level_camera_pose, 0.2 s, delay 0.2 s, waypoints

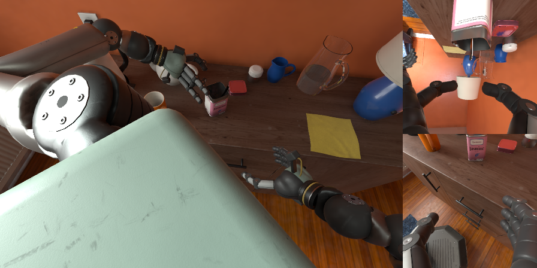R 184 527 186, -39 65 65, 86 0 51, 106, tips 0 -63 145, 23 61 147, 0 61 147, -23 61 147. L 16 445 478, 89 45 -3, 3 -1 100, 36, tips 0 28 129, 23 -101 131, 0 -26 131, -23 -100 131. Camera 634, 0 87 49, 100 0 0
R546632296461565565586500551106t500500500i500500500m500500500r500500500 L504611370589545497503499600036t500500500i500500500m500500500r500500500

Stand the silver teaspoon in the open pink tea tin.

R546632297461565566586500551107 L494606370583556497504499600036i500498498r500497497
